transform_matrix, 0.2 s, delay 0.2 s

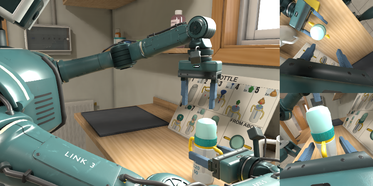R 535 -56 965, -30 95 -9, 95 30 1, 82. L 534 0 1093, 0 -1 -100, -66 75 -1, 70. Base. Camera 230 -571 1244, 22 96 -19, 97 -22 0
right matrix: -0.032 0.954 -0.299 0.535 0.083 0.300 0.950 -0.056 0.996 0.005 -0.089 0.965; gripper: 0.082
left matrix: -0.752 -0.659 0.003 0.534 -0.659 0.752 -0.007 0.000 0.003 -0.007 -1.000 1.093; gripper: 0.070
base: 0.000 0.000 0.000

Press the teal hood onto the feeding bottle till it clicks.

right matrix: -0.034 0.954 -0.297 0.549 0.084 0.299 0.951 -0.106 0.996 0.007 -0.090 0.971
left matrix: -0.752 -0.659 0.000 0.533 -0.659 0.752 -0.006 0.028 0.004 -0.004 -1.000 1.100
